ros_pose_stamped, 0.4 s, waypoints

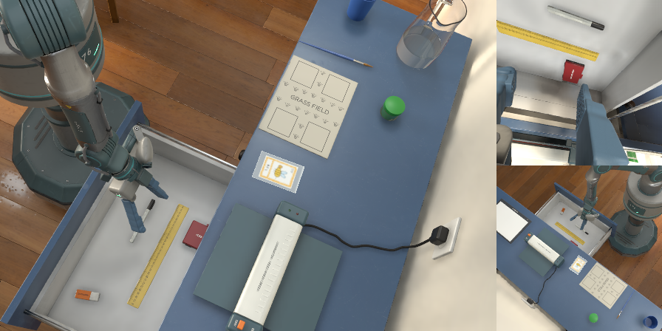R 500 -247 769, 55 5 -84, -2 100 4, 90. Camera 733 -576 1996, -5 38 -92, 91 40 12
pose: {position: {x: 0.5000, y: -0.2470, z: 0.7693}, orientation: {x: -0.003, y: 0.958, z: 0.023, w: 0.285}}
gripper: {position: 0.0900}

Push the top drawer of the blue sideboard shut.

pose: {position: {x: 0.3700, y: -0.2748, z: 0.8310}, orientation: {x: -0.003, y: 0.955, z: 0.006, w: 0.297}}
